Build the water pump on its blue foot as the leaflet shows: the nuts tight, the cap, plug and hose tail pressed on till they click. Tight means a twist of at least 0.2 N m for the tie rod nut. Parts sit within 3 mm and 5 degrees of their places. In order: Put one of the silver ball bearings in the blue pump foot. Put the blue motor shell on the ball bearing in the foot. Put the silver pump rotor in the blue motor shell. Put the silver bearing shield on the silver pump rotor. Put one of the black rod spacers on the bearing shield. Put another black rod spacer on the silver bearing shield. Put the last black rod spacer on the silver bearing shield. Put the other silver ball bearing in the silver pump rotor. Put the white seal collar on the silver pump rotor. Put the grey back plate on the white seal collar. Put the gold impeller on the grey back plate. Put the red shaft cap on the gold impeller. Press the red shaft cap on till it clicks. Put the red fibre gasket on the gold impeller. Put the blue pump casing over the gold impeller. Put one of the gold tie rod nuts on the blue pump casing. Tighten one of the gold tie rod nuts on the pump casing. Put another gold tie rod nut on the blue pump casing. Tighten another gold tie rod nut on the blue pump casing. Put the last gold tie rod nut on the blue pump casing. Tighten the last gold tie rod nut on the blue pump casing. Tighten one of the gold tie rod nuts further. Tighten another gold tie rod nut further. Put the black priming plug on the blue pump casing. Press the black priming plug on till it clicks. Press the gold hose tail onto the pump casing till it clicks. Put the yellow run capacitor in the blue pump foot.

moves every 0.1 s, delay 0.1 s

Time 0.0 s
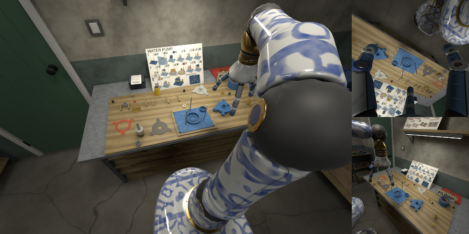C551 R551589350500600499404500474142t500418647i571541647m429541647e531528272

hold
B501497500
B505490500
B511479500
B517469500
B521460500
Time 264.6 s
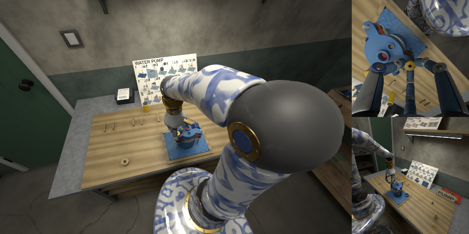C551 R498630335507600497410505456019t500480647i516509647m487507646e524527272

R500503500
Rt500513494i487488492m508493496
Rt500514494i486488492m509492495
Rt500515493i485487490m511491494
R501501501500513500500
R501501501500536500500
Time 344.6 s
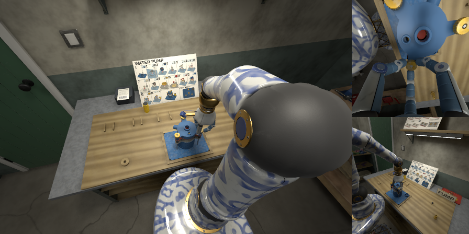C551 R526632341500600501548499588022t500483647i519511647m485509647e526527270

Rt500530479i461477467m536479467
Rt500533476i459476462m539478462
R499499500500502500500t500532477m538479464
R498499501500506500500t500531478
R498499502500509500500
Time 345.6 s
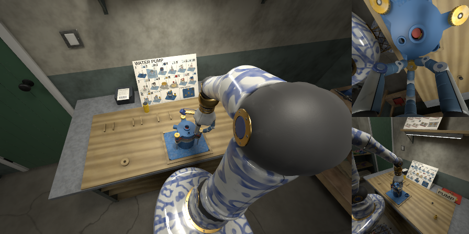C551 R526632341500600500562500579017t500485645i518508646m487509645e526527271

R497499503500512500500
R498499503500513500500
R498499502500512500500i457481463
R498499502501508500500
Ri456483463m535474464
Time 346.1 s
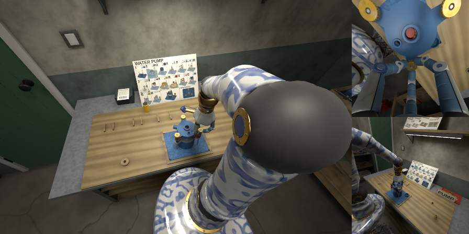C551 R526632341501600500575500566017t500485645i518506646m489511645e525527271

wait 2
Rt500516491i474489485m520484485
Rt500501500i499500500m501500500
Rt500499500i501500500m500501500
Rt500499500i501501500m500501500
Rt500499499i502501500m500500499
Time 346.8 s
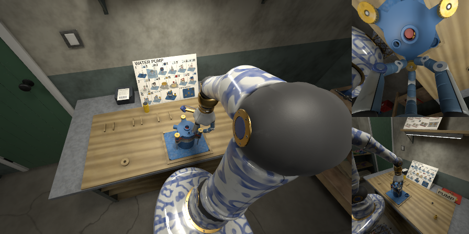C551 R525632341501600501576499565021t500483646i519506646m486513646e526527271

Rt500498499i502501500m500500499
Rt500490500i506506500m492503499
Rt500488501i505506500m490503500
Rt500492501i504506500m490502500
Rt500497501m495500501
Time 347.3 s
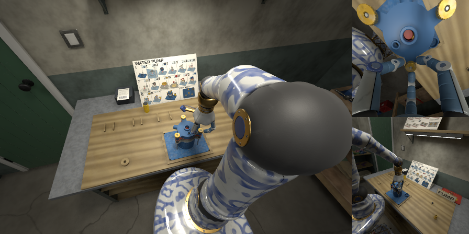C551 R525632341501600501576499565035t500474645i524511646m479515646e526527271

R500493500500496500500m499499501
R499482501500488500500
R497478503500474500500e496500493
R494482507500458500500
R491487510500447499500i500501501
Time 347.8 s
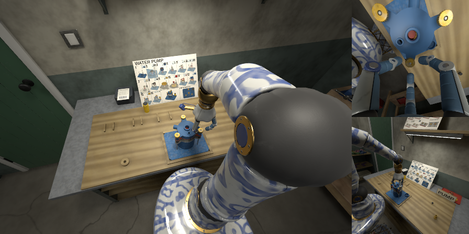C551 R525626342500600501561499579042t500471646i526514646m475515647e525527268

R489490512499444499500
R489493512499444499500
R488495513500444500500i499500500
R487496513500443500500
R487497514500443500500
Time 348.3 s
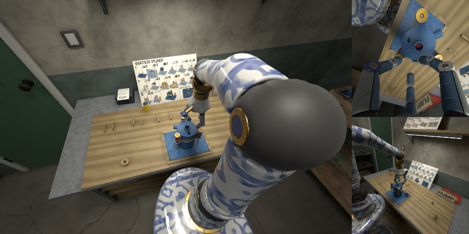C551 R519621348500600500464500593042t500471646i526515647m475515647e525527273

R487499514500444500500
R487501514500444500500
R487503514501443500500
R487505514501443500500
R488507512501444499500
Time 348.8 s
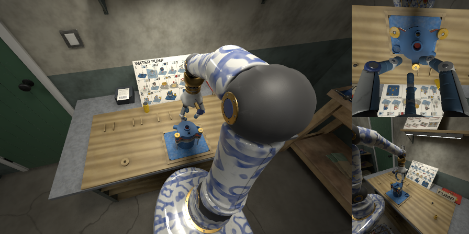C551 R512621356499600500401500513042t500471646i525515647m475515647e524528281

R489510511500444499500
R491513509500443500500
R493515508500444500500
R495516506501452500500
R497515503501467500500
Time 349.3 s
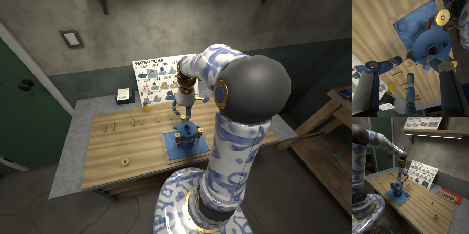C551 R506627361500600499440499420042t500471646i525515647m475515647e524530290

R499511501501481500500
R500505500500493500500
hold
R500500500500500500500
hold
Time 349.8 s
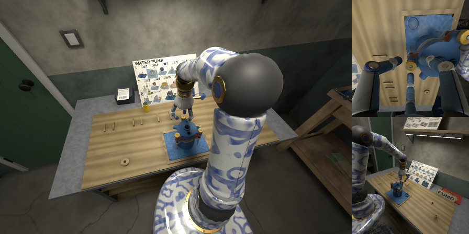C551 R505632362500600499470499405042t500471646i525515647m475515647e524531293

Rt500504500i495497500m504497500
hold
Rt500504500i495497500m505497500
Rt500504501i495497500m505497500
Rt500504501i495497500m505497500
Rt500505500i495497500m505497500
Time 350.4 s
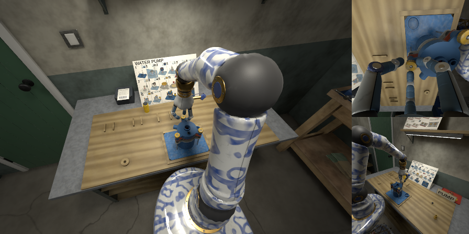C551 R505632362500600499470499405029t500477647i519511647m481511647e524531293

Rt500506500i499500500m505497500
Rt500506500i500500499m505497500
Rt500506500m503499500
Rt500504498i491495497m505497497
Rt500506496i486492494m509494494
Rt500508495i485491493m511493493
R500499500500513500500i487492494
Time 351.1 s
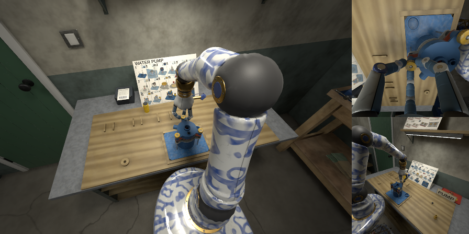C551 R505632362500600499470499405020t500483647i517510647m485508647e524531293

R500499500500536500500m511495495
R500499500500552501500i487494494
R501499500500557501500t500509496i485494494m510493495
R501499500500558500500t500510495i484494492m511492493
R501499500500559500500t500511494i482493491m513491492
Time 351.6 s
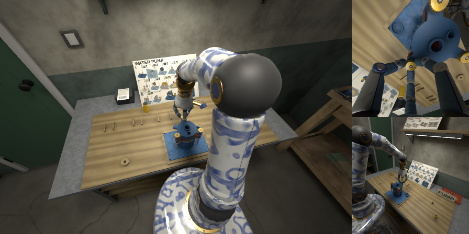C551 R506632362500600500411499454019t500482647i518509647m486509646e523531292

R501499499500558501500t500512494m514491492
R501499499500558501500m513491492
R501499499500559501500t500511495i484494492m512491493
R501499499500558500500t500512495i482493492m513490492
R500499498500558500500t500510496i484494493m511491494
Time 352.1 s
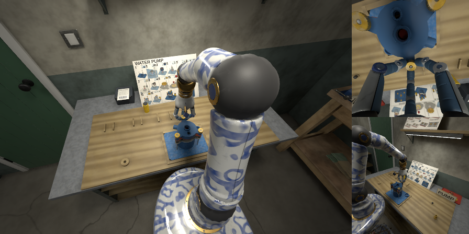C551 R506632362499600500418499558019t500483646i517509647m486509646e522531292

R500499498500558501500t500509496i486495494m510492494
R500499499500546501500
R500499499500523500500i484494493m511490493
Rt500511495i482494492m513489492
Ri481493491m513489491
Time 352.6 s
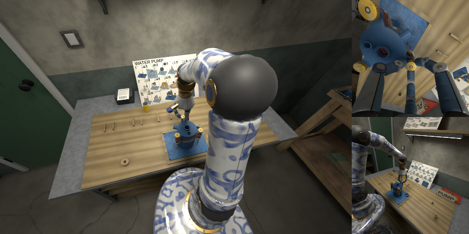C551 R506632362500600501478499598019t500483646i518509647m486509647e521531291

hold
R500499499500512501500
R500499499500532501500
R499499499500547500500
R499499499500552500500i481494491m512488492
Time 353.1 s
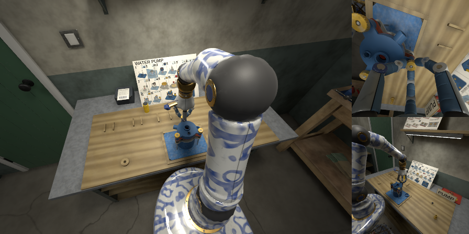C551 R506632362500600501509499600019t500483646i518509647m487509646e521531291

R499499499500553501500
R499499499500553501500
R499499499500540500500
R499499499500520500500
Ri480496491m511486492
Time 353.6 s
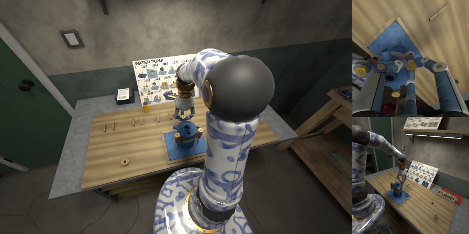C551 R506632361501600501580499559019t500483646i518508647m487510646e519531290

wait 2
Rt500506497i490498496m506493496
R500499500500499500500t500499500i500499500m501500500
R500499500500497500500i501500500m499500500
R500499499500492500500t500498500i501501500m499500500
R501499500500475500500t500498500i501502500m498500500
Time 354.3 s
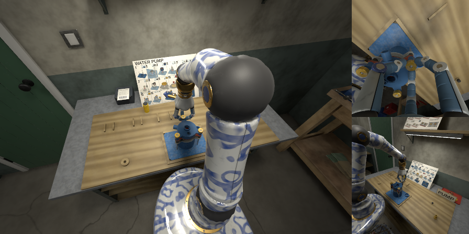C551 R506632361500600501580499560022t500482647i520508647m486512647e519530290

R501500500500461500500t500497500i502502500m498501500
R500500500500472500500t500494500i505504499m493503499
R500500500500490500500i503503499m493502499
Rt500496500i501502499m494501500
hold
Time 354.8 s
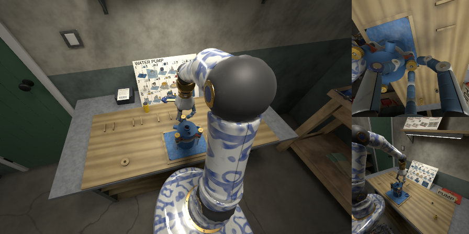C551 R506632361500600501549500587033t500476646i523512647m481514646e520530290

Rt500503500i497499500m501498500
Rt500505500i495498500m504497500
hold
Rt500505500i495498500m504497500
Rt500505500i495498500m504497500
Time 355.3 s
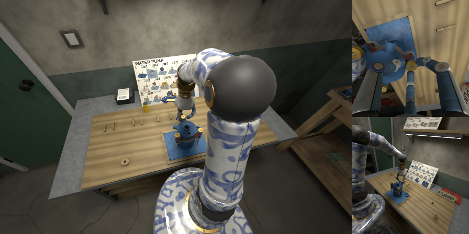C551 R506632361500600501549500587027t500479647i519511647m481511647e520530290

Rt500505500i499500500m504497500
Rt500505500m504498500
Rt500501500i497498499m501500500
Rt500514493i480488489m517490490
Rt500524485i467481477m529483478
Rt500526484i466481475m531482476
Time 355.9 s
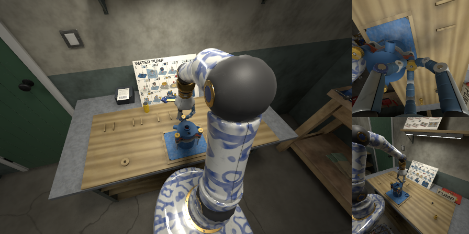C551 R506632361500600501549500587019t500484647i517510647m485508646e520530290

R500499501500504500500
R499499502500508500500t500524485i468481476m530484477
R499499502500511500500i468482476
R498499502500512500500t500527482i464481472m534481472
R498499502500508500500t500530479i461480467m536479468
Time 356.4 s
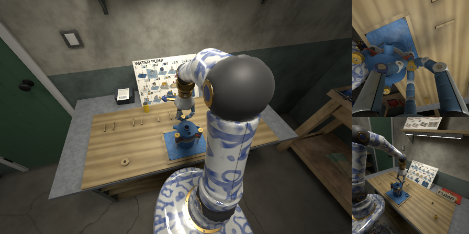C551 R506632361500600500560500580018t500485646i517508646m486509646e520531291

Rt500533476i458479462m538476463
Rm538476462
hold
R499499502501501500500i457480462
R499499502501506500500
R499499502500512500500
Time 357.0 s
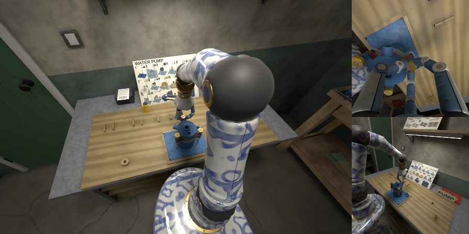C551 R506632361500600500564499577017t500486645i517507646m487510646e519531291

R499499503500513500500
R499498503500512500500t500532477i456481462m537474463
hold
R499499503500503500500i456482461m536474463
hold
